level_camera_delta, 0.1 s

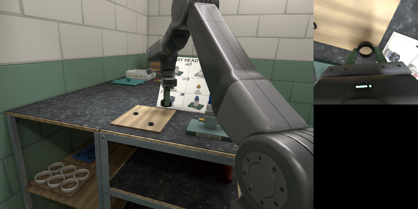R 55 263 905, 0 100 0, -8 0 100, 52. Base. Camera 1237, 1 30 96, 100 -3 0

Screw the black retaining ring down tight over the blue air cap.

R513454485500488500492 B500500500
